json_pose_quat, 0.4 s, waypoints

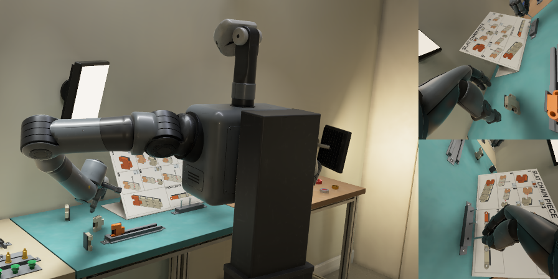R 636 -242 935, 34 -15 -93, 38 92 -1, 0, tips 17 39 123, 24 53 124, 6 55 125, -13 41 60. L 556 221 955, 42 3 -91, -76 56 -33, 63, tips 17 -3 124, 27 -83 125, 6 -84 125, -13 -40 67. Camera -1004 782 1504, 82 -53 -19, -53 -84 6
{"right": {"position": [0.636, -0.242, 0.935], "rotation": [0.187, 0.190, 0.963, -0.042], "gripper": 0.000, "thumb": [0.017, 0.039, 0.123], "index": [0.024, 0.053, 0.124], "middle": [0.006, 0.055, 0.125], "ring": [-0.013, 0.041, 0.060]}, "left": {"position": [0.556, 0.221, 0.955], "rotation": [0.195, -0.461, 0.861, -0.086], "gripper": 0.063, "thumb": [0.017, -0.003, 0.124], "index": [0.027, -0.083, 0.125], "middle": [0.006, -0.084, 0.125], "ring": [-0.013, -0.040, 0.067]}}

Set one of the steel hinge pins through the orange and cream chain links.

{"right": {"position": [0.636, -0.242, 0.934], "rotation": [0.185, 0.191, 0.963, -0.041], "thumb": [0.017, 0.042, 0.122], "index": [0.024, 0.054, 0.124], "middle": [0.006, 0.051, 0.123]}, "left": {"position": [0.563, 0.236, 0.951], "rotation": [0.134, -0.646, 0.742, -0.121], "gripper": 0.041, "thumb": [0.017, -0.017, 0.124], "index": [0.026, -0.072, 0.125], "middle": [0.006, -0.073, 0.125]}}
